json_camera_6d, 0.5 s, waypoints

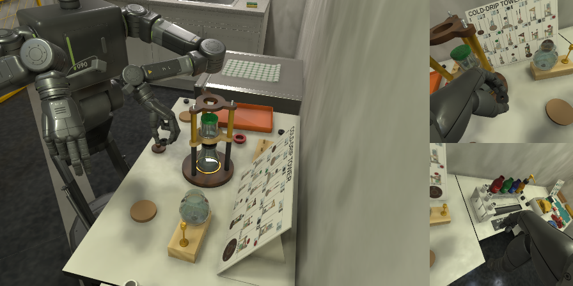R -299 32 696, -4 79 61, 45 56 -69, 69, tips 16 5 124, 21 90 125, 4 89 125, -10 40 66, -21 39 60. L -174 -10 1025, -6 96 26, -100 -7 2, 24, tips 11 -32 126, 23 -69 124, 5 -74 126, -10 -40 66, -21 -39 60. Base. Camera 803, 4 -79 -61
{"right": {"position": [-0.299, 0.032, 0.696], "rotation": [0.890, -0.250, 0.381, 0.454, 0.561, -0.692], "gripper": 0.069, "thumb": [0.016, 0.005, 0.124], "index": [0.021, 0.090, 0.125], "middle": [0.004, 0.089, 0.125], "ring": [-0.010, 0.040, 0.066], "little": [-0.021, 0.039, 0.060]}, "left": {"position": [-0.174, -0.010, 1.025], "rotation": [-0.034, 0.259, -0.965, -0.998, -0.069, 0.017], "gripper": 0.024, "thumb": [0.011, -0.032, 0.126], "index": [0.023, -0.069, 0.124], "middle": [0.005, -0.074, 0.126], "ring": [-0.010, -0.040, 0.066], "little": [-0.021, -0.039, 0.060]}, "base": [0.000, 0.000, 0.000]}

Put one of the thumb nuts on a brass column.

{"right": {"position": [-0.299, 0.032, 0.696], "rotation": [0.890, -0.249, 0.382, 0.454, 0.561, -0.693], "gripper": 0.069, "thumb": [0.015, 0.005, 0.124], "index": [0.021, 0.090, 0.125], "middle": [0.004, 0.089, 0.126], "ring": [-0.010, 0.040, 0.066], "little": [-0.021, 0.039, 0.060]}, "left": {"position": [-0.144, -0.119, 0.977], "rotation": [-0.246, 0.245, -0.938, -0.959, -0.202, 0.199], "gripper": 0.009, "thumb": [0.013, -0.037, 0.125], "index": [0.023, -0.065, 0.123], "middle": [0.005, -0.074, 0.126], "ring": [-0.010, -0.040, 0.066], "little": [-0.022, -0.039, 0.060]}, "base": [0.000, 0.000, 0.000]}
